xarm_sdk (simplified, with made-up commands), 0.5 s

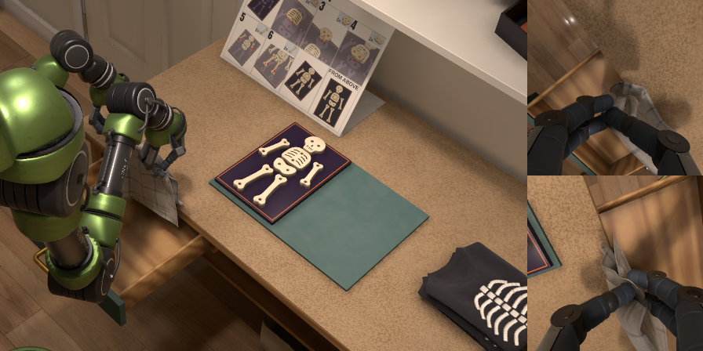R 499 -20 920, 2 0 -100, -97 25 -2, 0, tips 0 10 138, 12 20 145, -12 23 145. L 487 142 924, 2 0 -100, 74 -67 1, 0, tips 0 -1 140, 12 -10 146, -12 -13 144. Base. Camera -317 -956 2248, 53 43 -73, 69 -72 7
right.set_servo_cartesian([499.2, -19.7, 920.5, -178.8, 0.0, -104.6])
right.set_gripper_position(0)
right.move_thumb(0.0, 10.3, 138.1)
right.move_index(11.5, 20.3, 145.2)
right.move_middle(-11.5, 23.1, 144.9)
left.set_servo_cartesian([486.8, 142.2, 923.7, 179.2, -0.7, 48.1])
left.set_gripper_position(0)
left.move_thumb(0.0, -1.5, 140.5)
left.move_index(11.5, -10.1, 146.1)
left.move_middle(-11.5, -13.1, 144.0)
base.move(0.0, 0.0, 0.0)

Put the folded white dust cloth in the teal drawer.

right.set_servo_cartesian([457.2, -19.4, 840.1, -177.0, 0.6, -104.6])
right.move_thumb(0.0, 23.7, 128.6)
right.move_index(11.5, 1.6, 138.2)
right.move_middle(-11.5, 8.0, 139.8)
left.set_servo_cartesian([447.1, 142.1, 840.8, 177.6, -1.8, 48.1])
left.move_thumb(0.0, -17.8, 129.9)
left.move_index(11.5, 12.1, 135.0)
left.move_middle(-11.5, -1.0, 138.7)
base.move(0.1, 0.1, 0.0)
